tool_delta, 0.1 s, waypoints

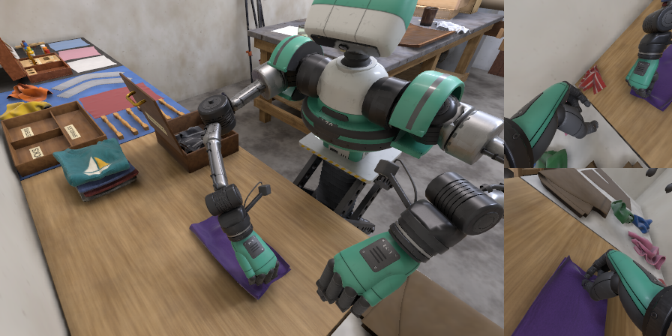R 30 627 367, 5 100 5, 65 1 -76, 0, tips 16 42 122, 17 55 124, 7 44 63, -10 42 57, -22 41 52. L 141 439 230, -8 100 4, 93 6 36, 20, tips 15 -23 125, 15 -71 126, 6 -44 74, -10 -40 66, -21 -39 60. Base. Camera 641, 0 63 78, 100 0 0

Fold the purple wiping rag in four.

R500499504501500500501t506536477i508463475m500501500r499501499l500501499 L501500500500500500500t500500500i500500500m500500500r500500499l500500500 B500500500
